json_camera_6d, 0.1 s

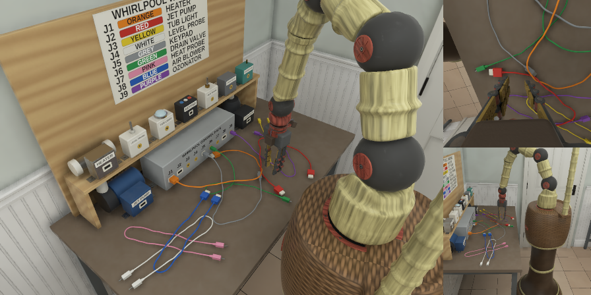R 199 69 1246, -1 77 64, -65 -49 58, 37. Base. Camera 1777, -1 -77 -64
{"arm": {"position": [0.199, 0.069, 1.246], "rotation": [-0.762, 0.410, -0.502, -0.648, -0.490, 0.583], "gripper": 0.037}, "base": [0.000, 0.000, 0.000]}

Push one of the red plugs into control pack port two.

{"arm": {"position": [0.255, 0.058, 1.258], "rotation": [-0.582, 0.523, -0.622, -0.813, -0.373, 0.447], "gripper": 0.037}, "base": [0.000, 0.000, 0.000]}
